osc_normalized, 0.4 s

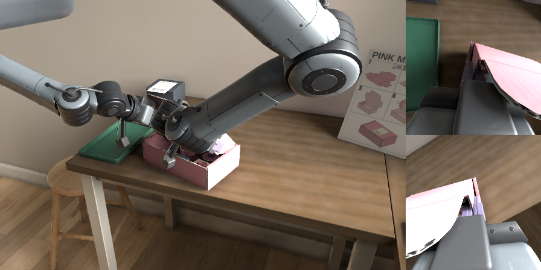R 455 -97 829, 76 -4 -65, -10 -99 -6, 7. L 462 104 828, 77 -3 -64, 2 -100 6, 7. Base. Camera -210 -527 1289, 72 51 -48, 57 -82 -1

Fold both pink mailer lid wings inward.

[0.000, 0.000, 0.000, 0.000, 0.000, 0.000, 0.50, 0.000, 0.000, 0.000, 0.000, 0.000, 0.000, 0.84, 0.000, 0.000, 0.000]
